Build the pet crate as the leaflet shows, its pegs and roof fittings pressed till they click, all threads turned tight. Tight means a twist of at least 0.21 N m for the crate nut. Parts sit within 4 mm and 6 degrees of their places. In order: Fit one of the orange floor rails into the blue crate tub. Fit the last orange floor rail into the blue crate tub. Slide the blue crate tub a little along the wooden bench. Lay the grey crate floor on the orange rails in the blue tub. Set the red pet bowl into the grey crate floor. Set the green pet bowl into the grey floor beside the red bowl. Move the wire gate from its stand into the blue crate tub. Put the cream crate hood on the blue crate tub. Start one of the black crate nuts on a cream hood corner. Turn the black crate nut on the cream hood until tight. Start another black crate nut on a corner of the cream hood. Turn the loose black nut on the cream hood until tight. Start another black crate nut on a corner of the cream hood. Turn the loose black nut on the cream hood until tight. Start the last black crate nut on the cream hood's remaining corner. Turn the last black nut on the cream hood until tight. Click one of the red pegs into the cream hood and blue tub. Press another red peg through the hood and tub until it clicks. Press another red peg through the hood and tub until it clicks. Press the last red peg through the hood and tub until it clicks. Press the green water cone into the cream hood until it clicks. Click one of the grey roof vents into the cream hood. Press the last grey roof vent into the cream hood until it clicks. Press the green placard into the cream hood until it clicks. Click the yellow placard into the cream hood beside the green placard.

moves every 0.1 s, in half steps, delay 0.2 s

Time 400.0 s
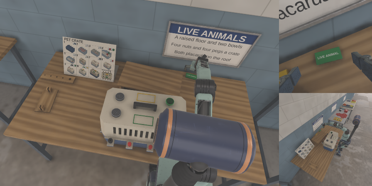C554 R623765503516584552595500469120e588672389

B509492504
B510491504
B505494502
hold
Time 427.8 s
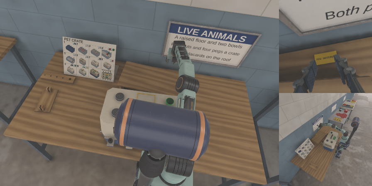C554 R574754513504591541599501488044e568677397

R498542488498514500500
R498542490498504500500
R498534488
R497522486
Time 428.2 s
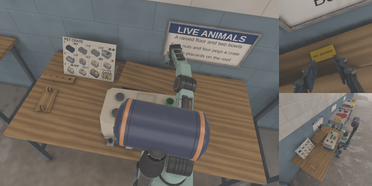C554 R573763510509592538597501476044e566678397

R494510481
R494504477
R492502471
R491504465
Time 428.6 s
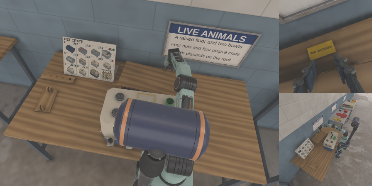C554 R573766507509592539597501476044e567673396

R489508463
R487510462
R489512474
R491514485494496501500
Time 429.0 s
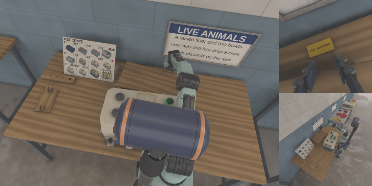C554 R572765503509591540597501474044e567666393

R492514491
hold
hold
R493516483
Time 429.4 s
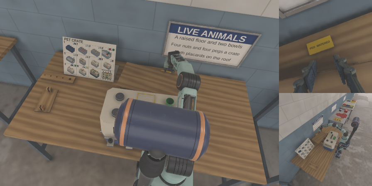C554 R572765501509591540597502475044e567666393

R489518474
R488520468
R485522464
R486522468
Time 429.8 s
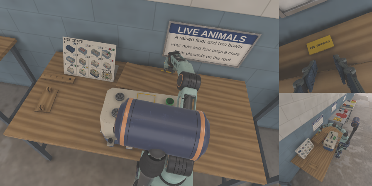C554 R572765500509591541597502474044e567664392

hold
R492520489
R496518503
R499516506
